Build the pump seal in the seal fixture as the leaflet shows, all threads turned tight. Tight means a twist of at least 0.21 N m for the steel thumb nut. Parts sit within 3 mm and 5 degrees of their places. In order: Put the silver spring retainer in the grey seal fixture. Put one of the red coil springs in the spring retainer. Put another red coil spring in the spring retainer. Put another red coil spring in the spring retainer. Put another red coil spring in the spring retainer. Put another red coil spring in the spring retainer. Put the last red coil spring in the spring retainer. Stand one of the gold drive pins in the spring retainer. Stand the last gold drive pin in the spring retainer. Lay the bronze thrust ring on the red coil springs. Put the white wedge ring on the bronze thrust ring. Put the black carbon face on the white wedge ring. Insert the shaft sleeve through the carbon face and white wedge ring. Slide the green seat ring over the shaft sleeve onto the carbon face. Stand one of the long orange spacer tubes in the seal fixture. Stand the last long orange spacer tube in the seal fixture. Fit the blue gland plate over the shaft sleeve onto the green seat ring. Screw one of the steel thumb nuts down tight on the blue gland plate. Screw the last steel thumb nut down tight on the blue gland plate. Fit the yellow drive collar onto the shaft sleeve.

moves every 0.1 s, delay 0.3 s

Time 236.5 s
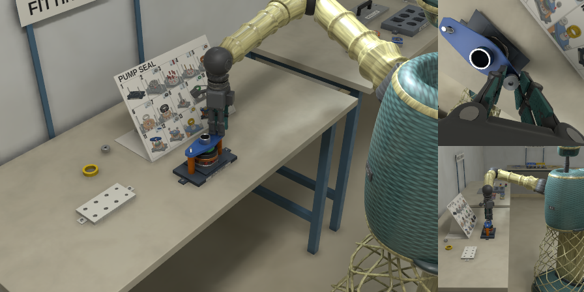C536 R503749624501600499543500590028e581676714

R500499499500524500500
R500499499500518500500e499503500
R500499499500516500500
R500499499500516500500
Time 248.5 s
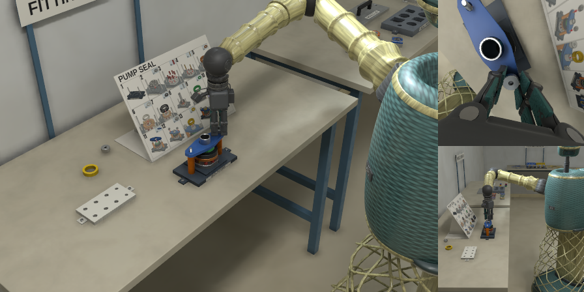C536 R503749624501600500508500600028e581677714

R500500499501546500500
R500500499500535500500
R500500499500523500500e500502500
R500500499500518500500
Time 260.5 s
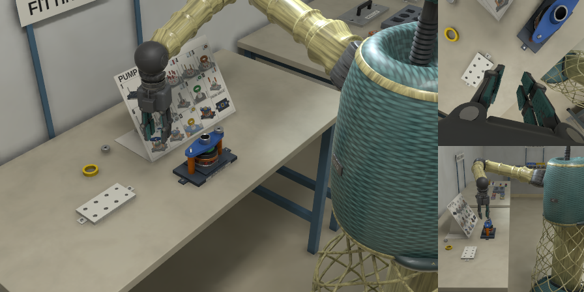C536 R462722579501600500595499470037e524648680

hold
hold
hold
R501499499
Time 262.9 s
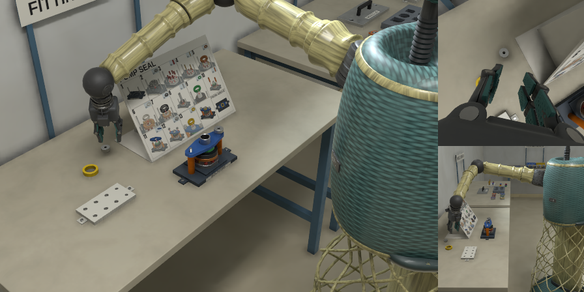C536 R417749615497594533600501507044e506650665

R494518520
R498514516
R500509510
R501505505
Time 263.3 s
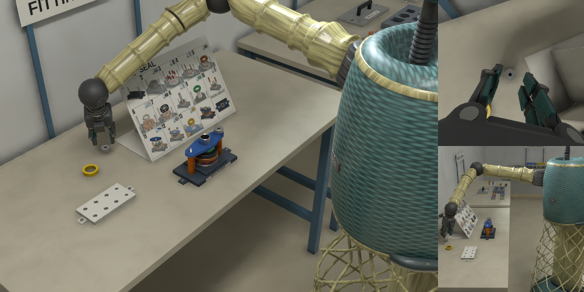C536 R409760628494591540599499517044e503654663

R501502502
hold
hold
hold
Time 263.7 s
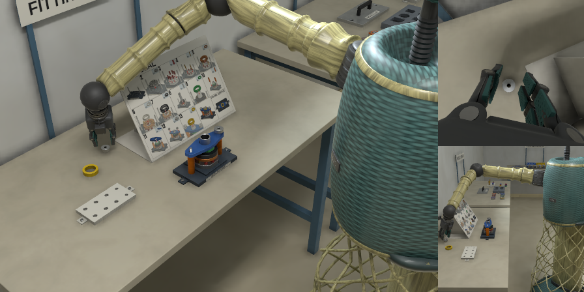C536 R408765633493591540598500517044e504657664

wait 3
R500503499
R500508499
R501511500
R501510500
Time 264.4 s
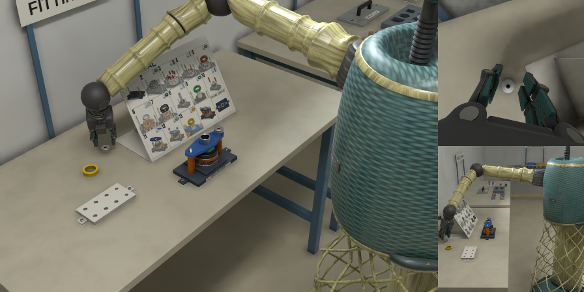C536 R408766633493591540598500517044e504657664

R500507499
R500505499
hold
hold
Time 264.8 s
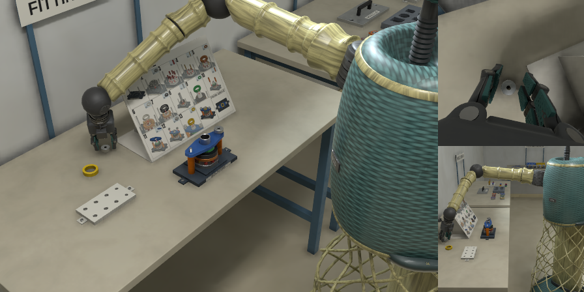C536 R408770633493591540598500517044e503659663

hold
R501499499500500500478
hold
hold
hold
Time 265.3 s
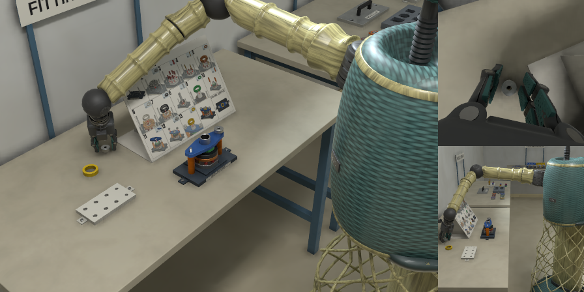C536 R408771633493591540598500517044e503659663

hold
hold
R500493496500500500490
R500486491e501498501
R501477485
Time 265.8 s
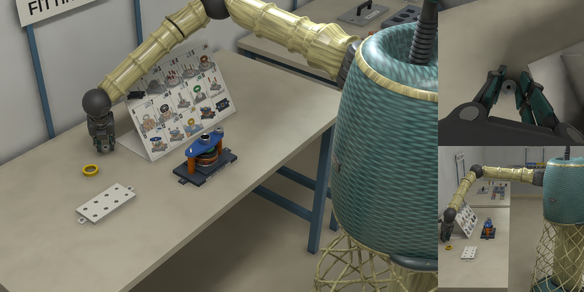C536 R408771633493591540598500517029e503659663

R503470481
R507464477
R512462474
R518463474
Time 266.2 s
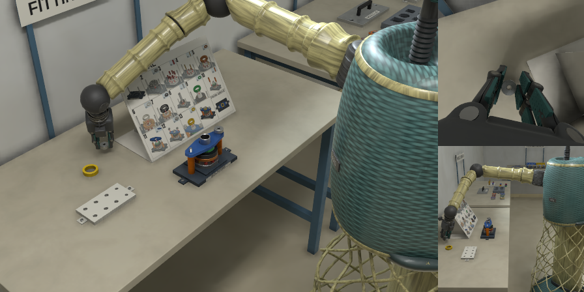C536 R409762627492591540598500518029e503655663

R524465475500500499500
R530468477499496499500
R533471478499491498500
R535476481499484497500e521493517
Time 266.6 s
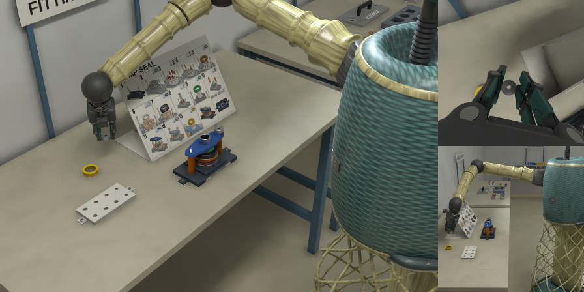C536 R415748618492591540598501518029e505649664

R535481483499477497500e524497520
R534486485499474497500e526500522
R531490488498474496500
R529493490498473496500
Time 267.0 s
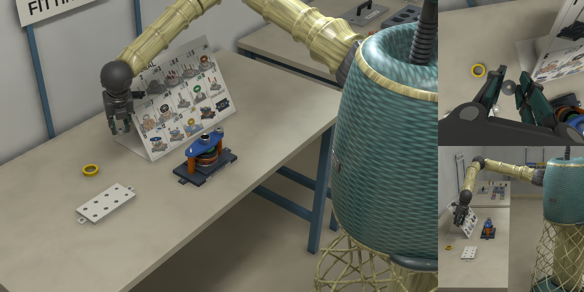C536 R429736609487592537593499536029e513643669

R528494491499473496500
R527496491499473496500
R527497492498474497500
R526498493498474497500
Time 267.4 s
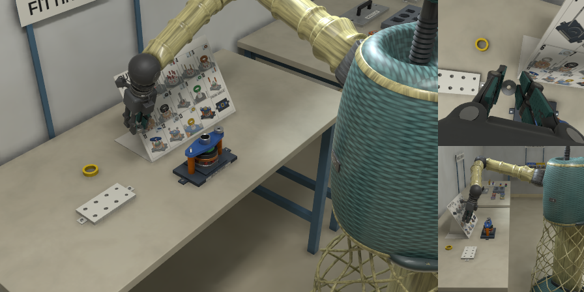C536 R444731603477594527567496574029e527644681

R525499494499473496500
R524501494499474496500
R524502493498474497500
R524503494498473497500e525518514
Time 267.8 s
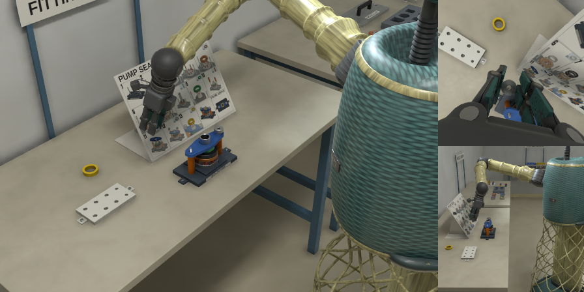C536 R456730600473595514531495595029e538648688

R524504495498473497500
R524507496499474497500
R523509496499474497500
R521511496499476497500
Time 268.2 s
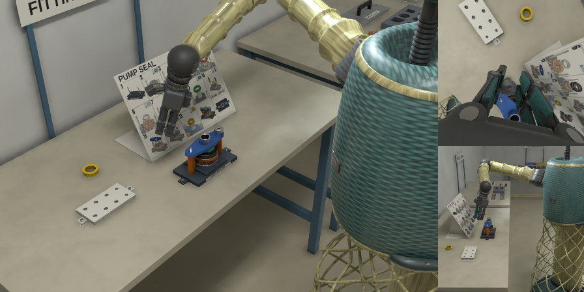C536 R465732598474596502496496600029e546653693

R518511497499480497500
R514513498499487498500
R510515499500494499500
R506512500500498499500
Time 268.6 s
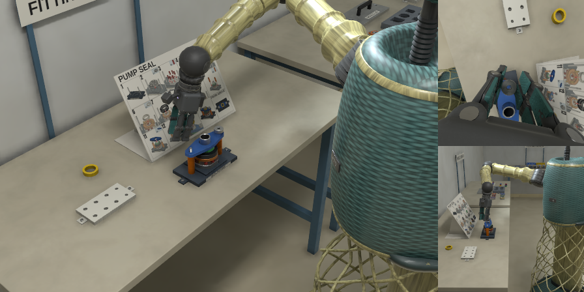C536 R476737597480597491456499590029e557661698

R503507500
R501503499
hold
hold
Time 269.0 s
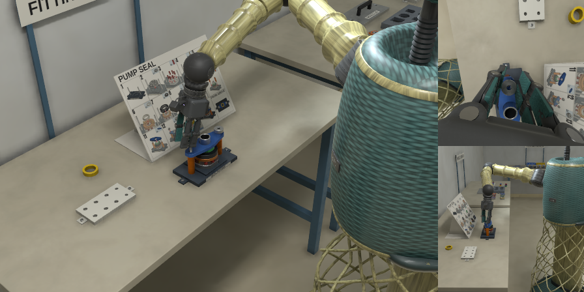C536 R479742597482598489451501587029e558663699

hold
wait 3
R501500500499500503500
R502500501496500508500
R504499502494500511500
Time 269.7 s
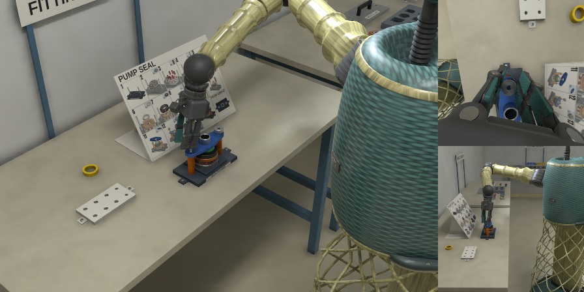C536 R479742597481598489451500587029e558662699

R505499502493500512500
R503500501495500510500
R501502500
R500503499
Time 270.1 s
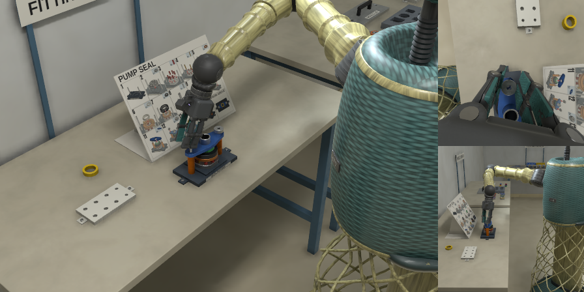C536 R480742597470594483451500587029e566668702

R500503498
R500504499
R501504500
R500504500
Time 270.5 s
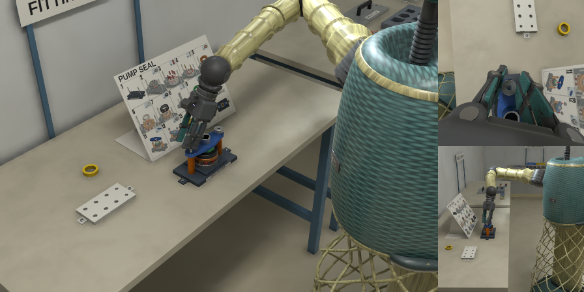C536 R480743597464591480451500587029e573673703

R500504499
R500503499
hold
hold
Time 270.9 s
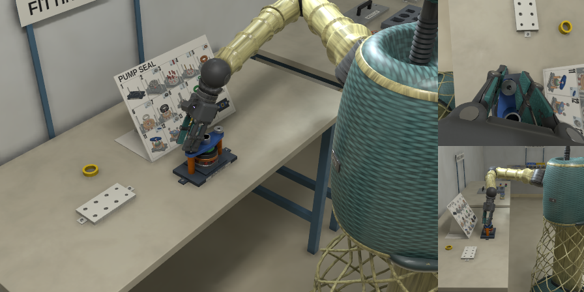C536 R480745597464591480451500587029e573673703

R500500500
hold
hold
hold
hold
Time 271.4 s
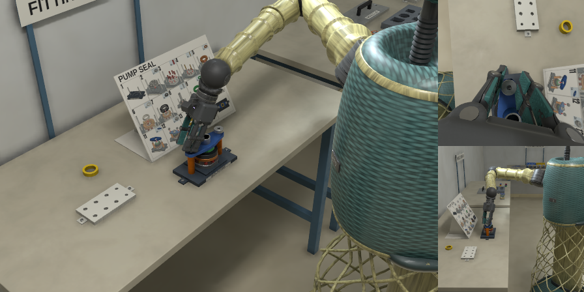C536 R480745597464591480451500587029e573673703

hold
hold
hold
R500500500500500500511
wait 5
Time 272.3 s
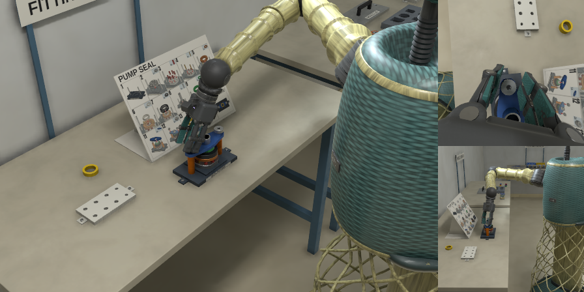C536 R480745598464591480451500587040e573673703

R501501499502500497500
R501503500504500493500
R501503500506500489500
R501502500507500487500
R502501500507500486500
R503500500507500487500
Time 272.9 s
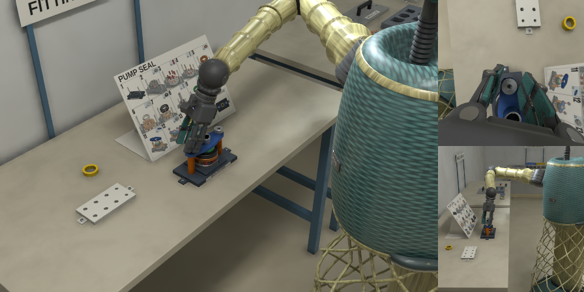C536 R481746598471594484451500587040e566669702

R503500500507500488500
R502500500506500490500
R501499500504500493500
R501499500503500495500
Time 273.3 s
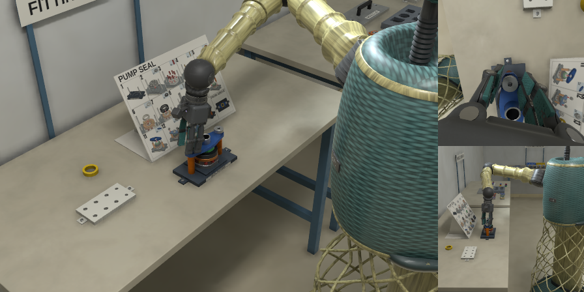C536 R482747598488599493451501587040e556662698

hold
R500500499
hold
hold
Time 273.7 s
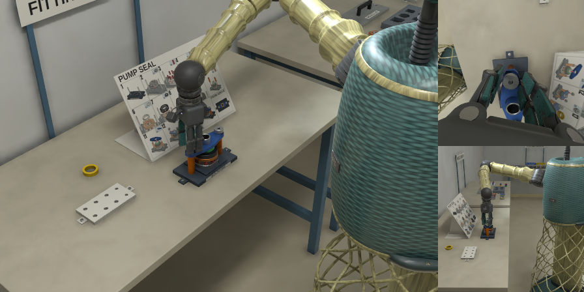C536 R482747599500600500451500587040e547656694

R500500500500500500482
hold
hold
R500499499
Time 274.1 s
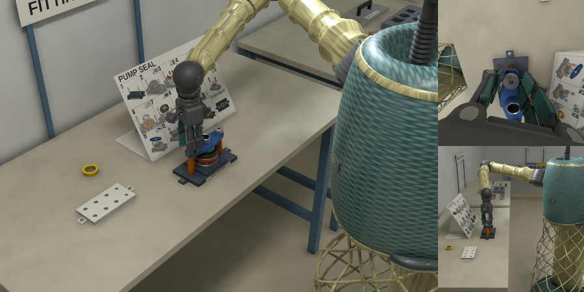C536 R482747599500600500451500587040e547656694

hold
R500499499500500500492
hold
hold
hold
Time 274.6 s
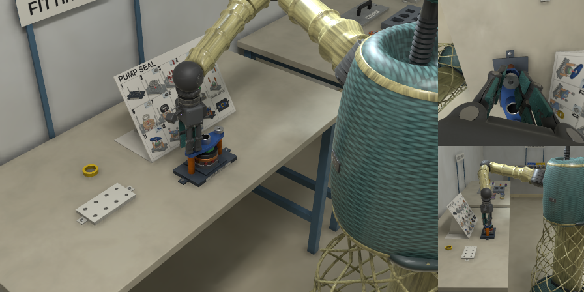C536 R482747599500600500451500587027e547656694

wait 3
R500500499500504500500
R500500499500511500500
R500500499500527500500
R500500499500542500500
R500501499500548500500
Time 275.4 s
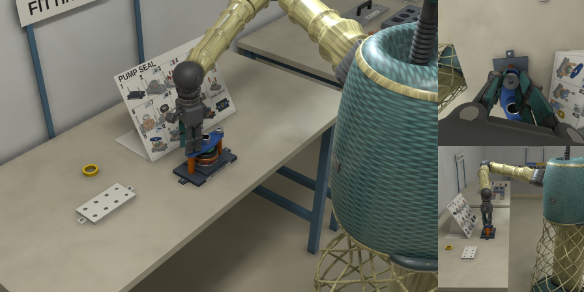C536 R482747599500600500455500590027e547656694

R500501499500550500500e500504500
R500501499500551500500
R500501499500551500500
R500501499500551500500
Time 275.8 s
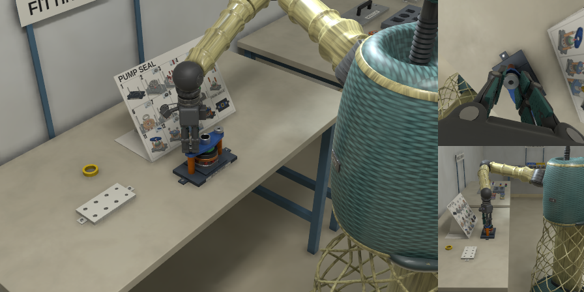C536 R482747599500600500517500599027e547656694

R500501499500550500500
R500501499500550500500
R500501499500551500500
R500501499500551500500e500503501
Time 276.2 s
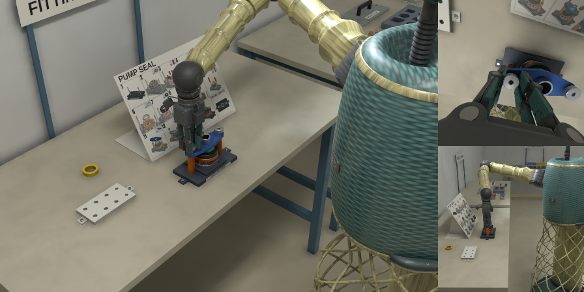C536 R482747599500600500581500559027e547656694

R500501499500548500500
R500501499500536500500
R500501499500524500500
R500501499500518500500
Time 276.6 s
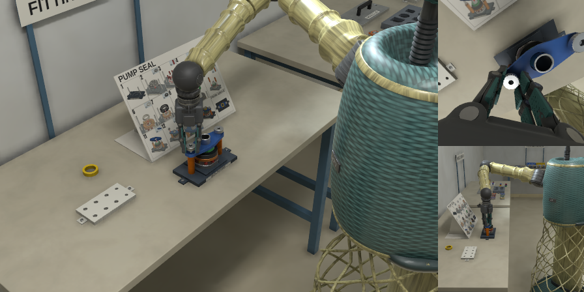C536 R482747599500600500600500495027e547657694

R500501499500516500500
R500501499500516500500
R500501499500519500500
R500501499500531500500
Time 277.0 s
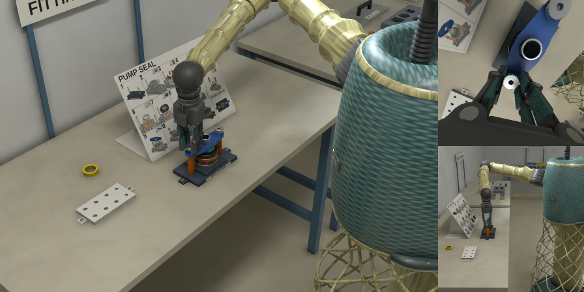C536 R482747599500600500587499451027e547657694

R500501499500543500500e500503500
R500501499500548500500
R500501499500548500500
R500501499500536500500
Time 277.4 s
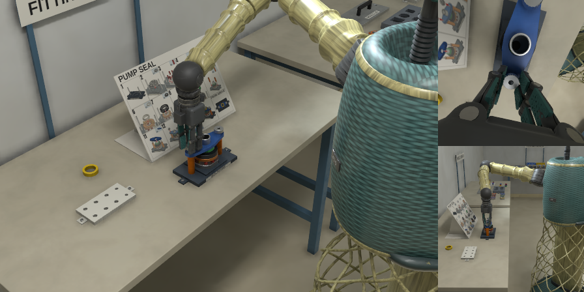C536 R482747599500600500560499420027e547657694

R500501499500523500500
R500501499500518500500
R500501499500517500500
R500501499500516500500
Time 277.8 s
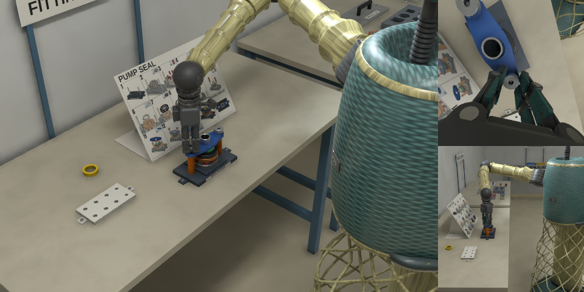C536 R482747599500600500503500400027e547657694

R500501499500519500500
R500501499500531500500
R500501499500543500500e500503500
R500501499500549500500
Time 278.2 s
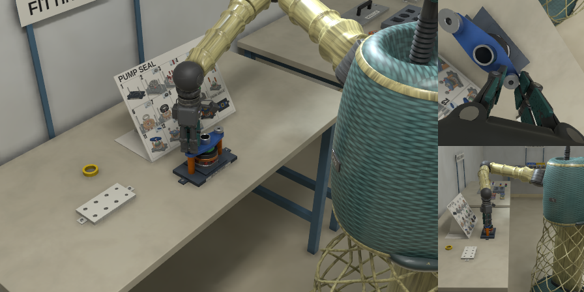C536 R482747599500600500477500403027e547657694

R500501499500550500500
R500501499500550500500
R500501499500547500500
R500501499500529500500
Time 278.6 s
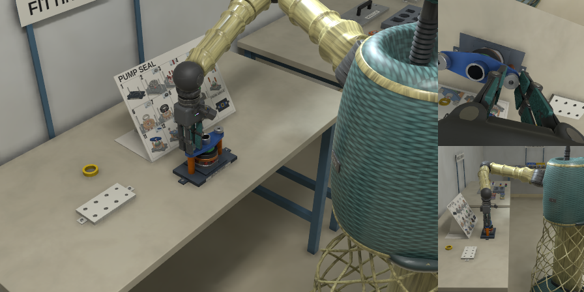C536 R482747599500600500428500430027e547658695

R500501499500510500500
hold
hold
R500500499500500500500
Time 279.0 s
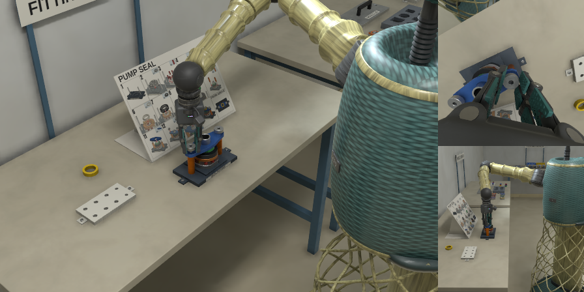C536 R482747599500600500401500485027e547658694

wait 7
R500500499500499500510
R500500499500496500500
R500501499500490500500
R500500499500473500500
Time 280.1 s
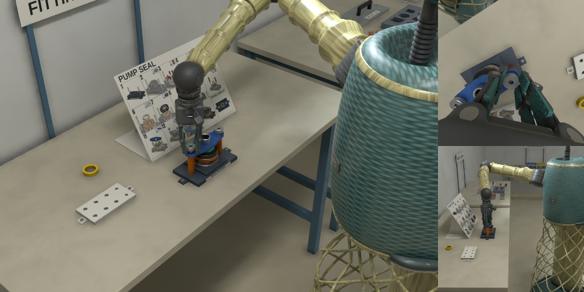C536 R482747599500600500401500487028e547658694

R500500499500458500500
R500500499500451500500
R501500499500450500500
R501499499500450500500
